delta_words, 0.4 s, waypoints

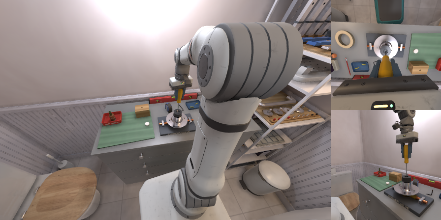R 80 402 513, 0 100 0, -96 0 -28, 27. Base. Camera 664, 0 70 71, 100 0 0

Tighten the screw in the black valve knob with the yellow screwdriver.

R down 2 cw 3 close 27 B500500500
